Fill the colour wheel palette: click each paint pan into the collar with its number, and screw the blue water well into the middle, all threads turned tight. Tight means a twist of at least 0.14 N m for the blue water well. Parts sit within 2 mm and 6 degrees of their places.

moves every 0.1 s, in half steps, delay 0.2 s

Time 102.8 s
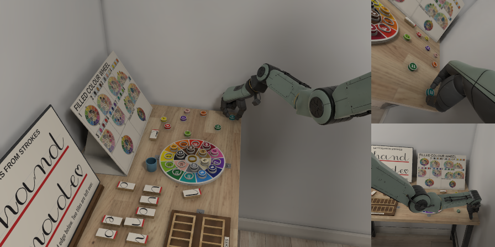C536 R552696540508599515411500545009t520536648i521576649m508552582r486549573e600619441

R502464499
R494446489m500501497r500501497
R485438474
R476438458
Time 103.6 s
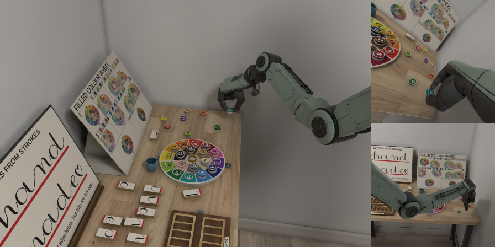C536 R546680528508598516411500545009t520536648i521576649m508554576r486551568e600627431

R438496386
R438498389
R439500388
R439502388
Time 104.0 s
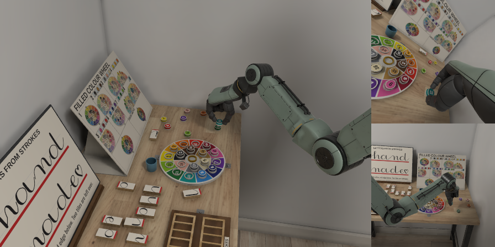C536 R531678500508598516411500545010t520536648i521576649m508554575r486552567e598638409

R438504389
R438508389
R441510390
R442514391
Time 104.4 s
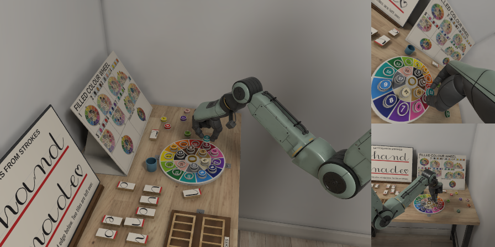C536 R519679478508598516411500546010t520536648i521576649m508554575r486552567e598642399

R447522402
R456530421
R474540452
R491542484
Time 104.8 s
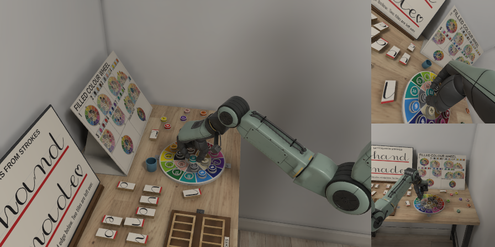C536 R506684454509598516411500546010t520536648i521576649m508554575r486552567e599644387

R500530500
R501514502
R500504500
R500502500
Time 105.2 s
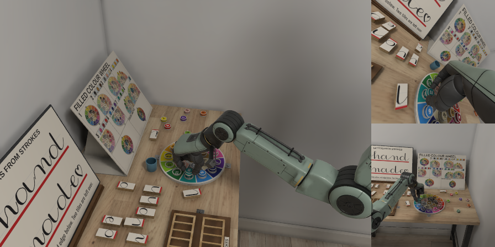C536 R505690452508598515411501545010t520536648i521576649m508554575r486552567e600644386

hold
hold
R500504500
R500508500
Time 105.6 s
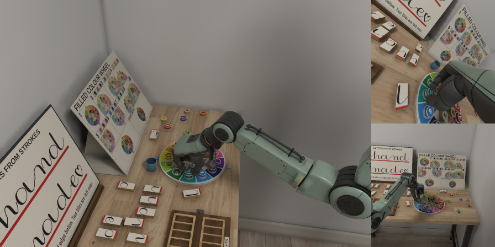C536 R505690452508598515411500545010t520536648i521576649m508554575r486552567e600644386

R500510500
R500510500
R500506500
R500504500
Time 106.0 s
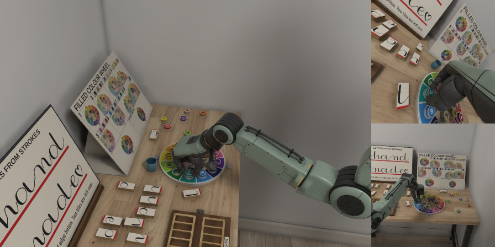C536 R505692452508598515411500545010t520536648i521576649m508554575r486552567e600644386

hold
hold
hold
R500504500t503523492i503479493m500500502r500499502
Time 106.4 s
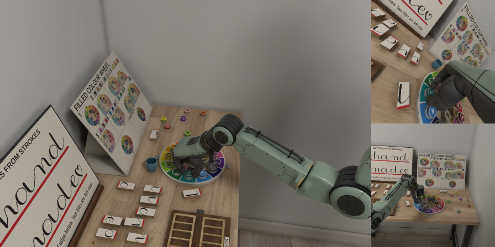C536 R505693452508598515411500545010t520536648i521576649m508554575r486552567e600644386

R500506500t505538484i506465485
R500508500t506544479i508459479
R500512500498500501500t506544479i508458479r500500499
R500518500m500500499
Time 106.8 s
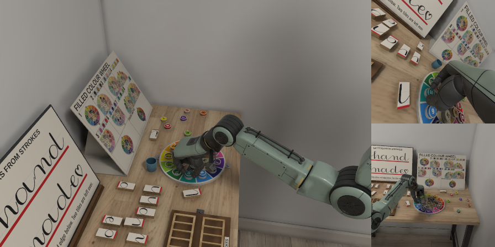C536 R505693452508598515411500545008t519537648i521575649m508554577r486551569e600644386

R500522500t507544479
R498530501
R498536501
R500542500
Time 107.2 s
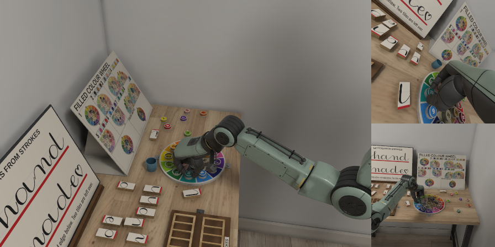C536 R505694452507599515411499545008t519538648i521575649m508554576r486551567e601644386

R500546500
R501532502
R501518502
R501504502
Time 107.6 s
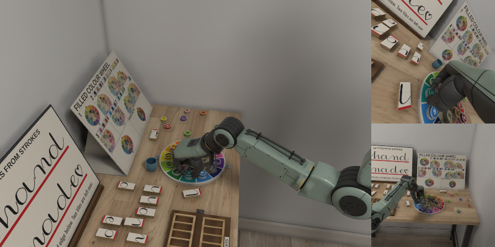C536 R505694452506599516411499545008t517537648i521574649m508554576r486551567e600644386

R501490502
R501488502
Rt507544479i508458478
hold
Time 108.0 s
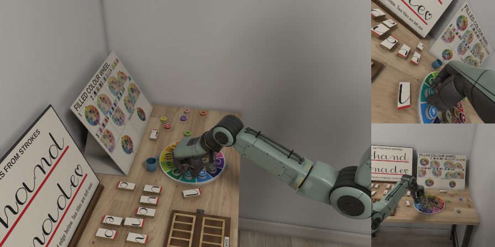C536 R505693452507599515411500545008t518538648i522575649m508554576r486551567e600645386

hold
R500498500t508541481i508460480
R500496500t507535486i506466485m500501499r500501499
R500494500t506528490i504473489
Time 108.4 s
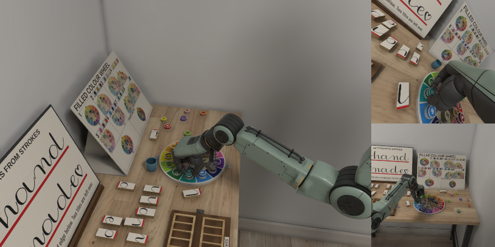C536 R505693452508599515411500545007t517538648i521575649m508554576r486551567e600645386

Rt505522493i504479493
Rt504519494i503481494
R500500500t504517495i503484495
Rt503515496i502485495r500500501
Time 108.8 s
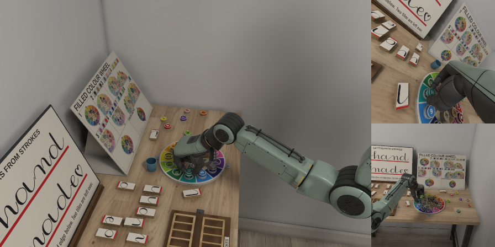C536 R505692452507599515411500545009t518537648i521575649m508555575r486552567e600644386

Rt502514497i502486496
Rt502513497
Ri502487496m500499501
Rt501513496i502488496
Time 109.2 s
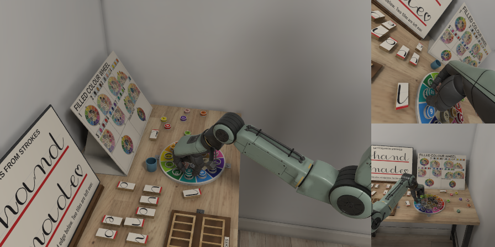C536 R505692452507599515411500545010t519536648i521575650m508555575r486552567e600644386

R498494497t501512497
R498490494i502488497
R499496496
R500504500
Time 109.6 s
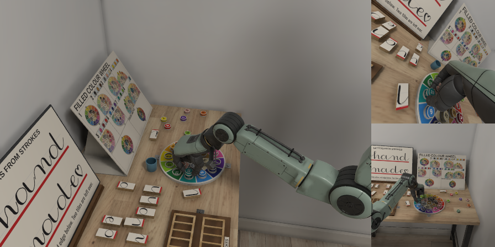C536 R505691452507599515411500545009t518536648i521576649m508554576r486552567e600644386

R500506500
R500504500
hold
hold
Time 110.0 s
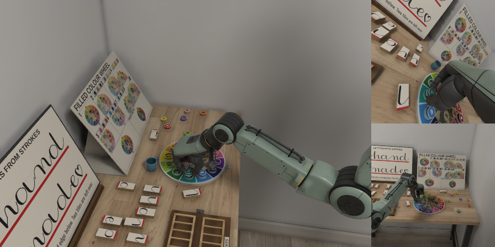C536 R505691451508599515411500545009t518536648i521576650m508554576r486552567e600644386

R500502500t500509498i501491498
R500506500t500503499i500497499
Rt500499500i500501500
hold
R500496500t500499500i500501500
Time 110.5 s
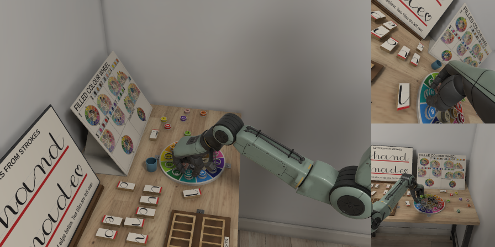C536 R505692451508599515411500545010t518536648i521576650m508554576r486552567e600644386

R500494500
R501492502492500503500t501497500i500503500
R502492503484500509500t501495500i499504500m500499504r500498503
R502490506480500510500t501496500m500498508r500497507
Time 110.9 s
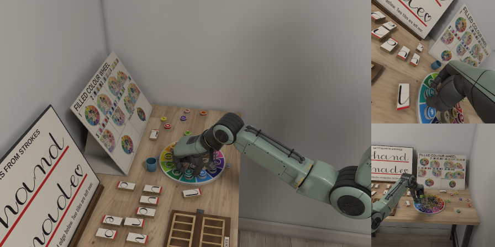C536 R505691451506599512411500545013t518534649i521578650m508554576r486552567e600644386

R503490508482500509500m500498509r500497508
R502492506489500506500i500501500m500498505r500498508
R501496502m500499504
Rm500500503r500500503
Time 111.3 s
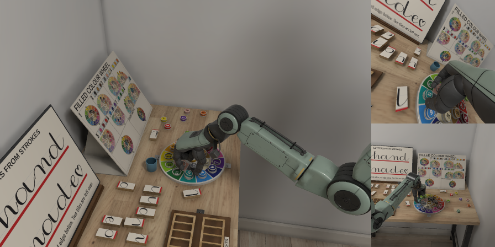C536 R505689452500600501411500545018t519530649i520582650m508551584r486549575e600644389

Rr500500502
Rm499501502
hold
Rt501501500i500498500m500502502
R500502500t500505500i500494500
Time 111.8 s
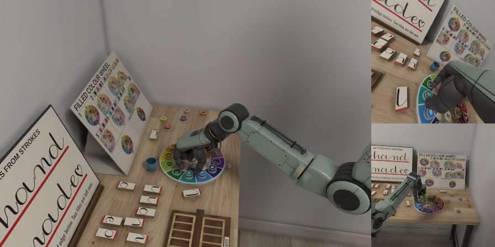C536 R505689452500600500411500545018t519530648i520583650m508551588r486548580e600644389

R500504500498500501500t501508500i501491500m500501501
R500504500t500511500i501492500
Rt500504500i501494500
R502502499t500503500i501495500
Rt500499500i500498500
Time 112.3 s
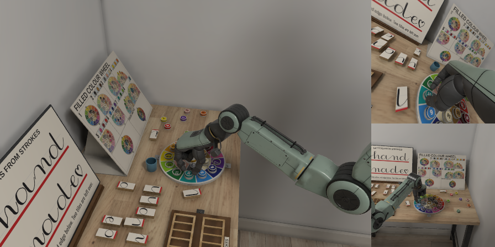C536 R505690452500600500411500545005t520539649i521574650m508553589r486548580e600644389

R500502500t501512497i502488496m500500498r500500498
R498504501t500501500i500499500m500500501r500501500
R500522500t500501500i500499500m500500501r500500501
R500538500t501510496i502490496m500500499r500500499
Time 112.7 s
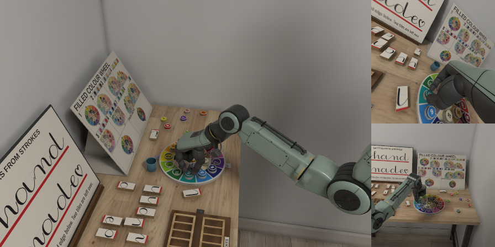C536 R505690452500600500411500545000t520541648i522569650m508553589r486548579e600644389

R503548498t501517494i502486494m500499496r500500496
R504552495t502517494
R505554494t502522492i502485494m500500496r500500496
R502548496m500500496r500500497
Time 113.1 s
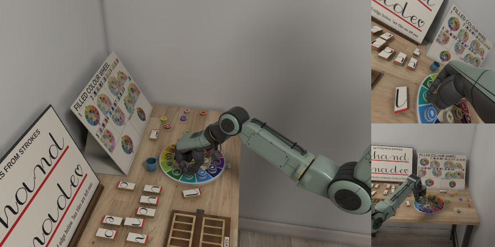C536 R504691453498600500411498545000t519543647i523559646m508552587r486549577e600644389

R502532496m500500496r500500497
R503516498t503518494i502491496m500500496r500501497
R503498498t502515495i501494498m500500496r500501497
R502486496t502511497i501497499m500500496r500501497
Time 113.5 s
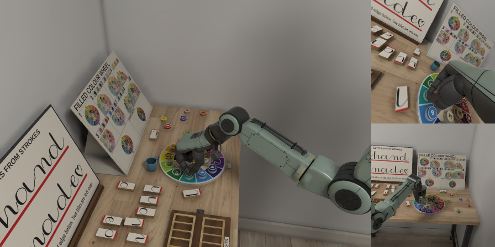C536 R504691452498600500411499546000t519544647i523558646m508552583r487549573e600644389

R500484497t501506498i499500500m500500497r500501497
R502490499t500497501i498511503m500500507r500499507
Rr500500508
Rr500500508
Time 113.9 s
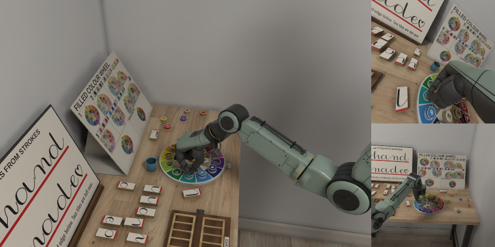C536 R505689452500600500411500545000t519546647i523560647m508552578r486550569e600644389

Rt500498501m500500503r500499505
R500498500t501497501i500502501m500500503r500499503
R501480502t500495500i499505500
R502458503t500492500i499508500m500501503
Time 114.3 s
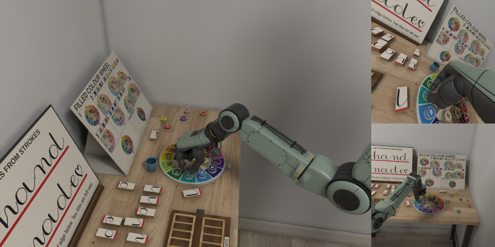C536 R505689452500600500411500545000t519543648i522570650m508552586r487549578e600644389

R515456534500506500500t500490500i499510500
R533472575500516500500t501490500i499510500
R546486605500522500500t500494500
R553492618499524498500
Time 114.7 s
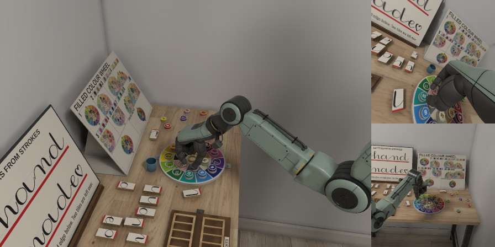C536 R506682455499600500412500547011t519535648i521577650m508553590r487549580e599644391

R554496619499524498500
R554498619502524499500
R554500619502524499500
R552502621502524499500
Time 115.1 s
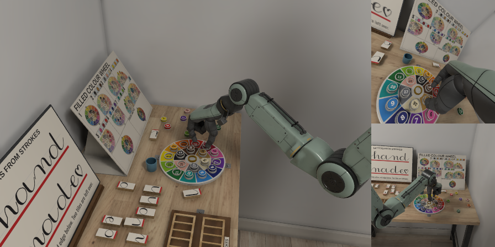C536 R517680480500600499421500562020t519529648i520584650m508553590r487549580e597641400

R552504621504524499500
R551506619504526499500
R541530596502522499500
R528562564502512499500
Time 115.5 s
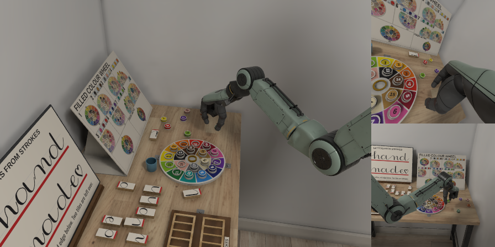C536 R530681510500600499435500576020t519529648i520584650m508553590r487549580e595634418

R515572531503506500500
R504560509
R499538498
R498518497502500499500
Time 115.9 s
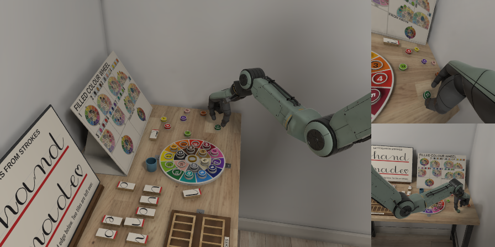C536 R536691522500600499442501582020t519529648i520584650m508553590r487549580e595631423

hold
hold
R498500501t500501500
Rt500504500i500496500
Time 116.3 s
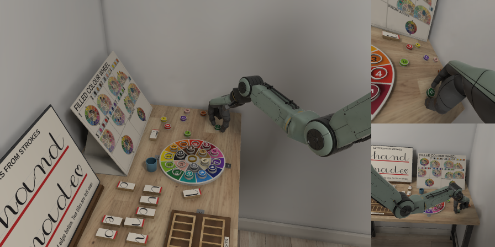C536 R536696522500600500443500582020t519529648i520584650m508553590r487549580e595631423

R498500501t500508500i500493500
Rt500510500i501490500
Rt500501500i500498500
R500496500t501504499i501494499m500500498r500500498
R500474500t501509497i501490497m500499496r500500496
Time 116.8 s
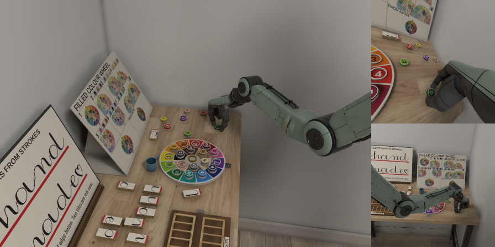C536 R535696522500600500443500582010t519536649i521577650m508553590r487549580e594630424

R496450495t501512497i501489497
R485434474t501513497i502488497m500500496r500500496
R469432448m500500496r500500497
R450454420m500500496r500500497
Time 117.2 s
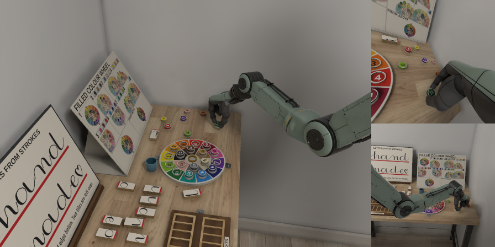C536 R535691522500600500443500582009t520536648i521576650m508552587r487549577e595631423

R435482396m500500496r500501497
R428496386
R428498386m500500496r500501497
R428500386
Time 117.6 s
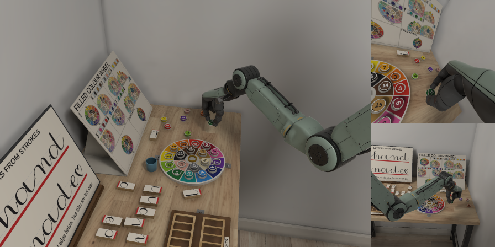C536 R525681506500600500443500582009t519537648i521576650m508552582r487549573e593636412

R431504387m500500497r500501497
R431506387
R431508390m500501498r500501498
R436516400
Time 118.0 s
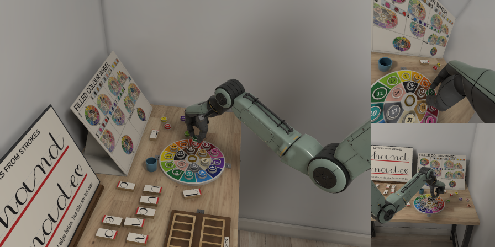C536 R510680481500600501443500582009t519537648i521576650m508553578r486550570e592640400

R448524417
R470536450
R490542483
R500532500
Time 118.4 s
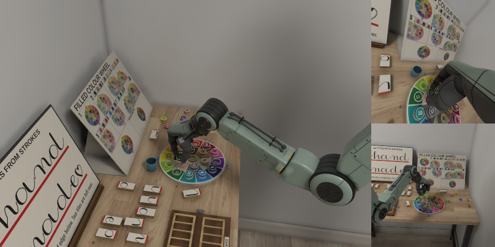C536 R496684459501600501443500582009t519537648i521576650m508553576r486551568e589641392

R501514502
R501504502
R500502500
hold
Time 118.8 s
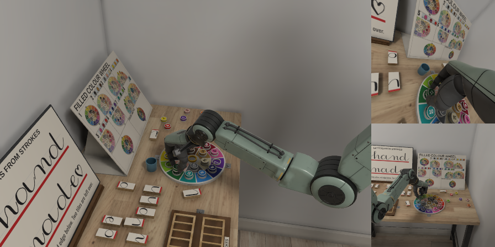C536 R495690457500600500443500582009t519537648i521576650m508554576r486551568e590641391

hold
hold
R500504500
R500508500
R500510500
